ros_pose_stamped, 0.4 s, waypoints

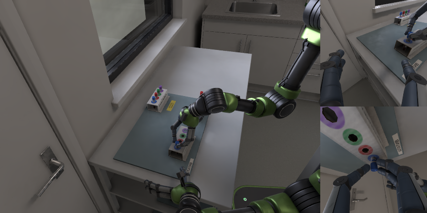R 581 -17 86, 37 41 -83, -72 69 2, 15, tips 0 -16 145, 12 15 146, -12 16 146. L 620 145 80, 58 -71 -40, -80 -57 -16, 126, tips 0 75 145, 12 -74 147, -12 -74 147. Base. Camera 569 561 778, 10 -75 -65, -99 -9 -5
right_pose: {position: {x: 0.5814, y: -0.0173, z: 0.0863}, orientation: {x: -0.374, y: 0.881, z: 0.122, w: 0.263}}
right_gripper: {position: 0.0146}
right_thumb: {thumb_x: 0.0000, thumb_y: -0.0164, thumb_z: 0.1446}
right_index: {index_x: 0.0115, index_y: 0.0148, index_z: 0.1460}
right_middle: {middle_x: -0.0115, middle_y: 0.0158, middle_z: 0.1463}
left_pose: {position: {x: 0.6198, y: 0.1447, z: 0.0799}, orientation: {x: 0.723, y: -0.421, z: 0.514, w: 0.190}}
left_gripper: {position: 0.1261}
left_thumb: {thumb_x: 0.0000, thumb_y: 0.0750, thumb_z: 0.1452}
left_index: {index_x: 0.0115, index_y: -0.0741, index_z: 0.1465}
left_middle: {middle_x: -0.0115, middle_y: -0.0741, middle_z: 0.1465}
base: {forward: 0.0000, left: 0.0000, turn_left: 0.000}

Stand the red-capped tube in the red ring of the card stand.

right_pose: {position: {x: 0.5619, y: -0.0627, z: 0.1335}, orientation: {x: -0.345, y: 0.893, z: 0.113, w: 0.266}}
right_gripper: {position: 0.0305}
right_thumb: {thumb_x: 0.0000, thumb_y: -0.0242, thumb_z: 0.1446}
right_index: {index_x: 0.0115, index_y: 0.0235, index_z: 0.1460}
right_middle: {middle_x: -0.0115, middle_y: 0.0237, middle_z: 0.1464}
left_pose: {position: {x: 0.6194, y: 0.1449, z: 0.0800}, orientation: {x: 0.723, y: -0.421, z: 0.514, w: 0.190}}
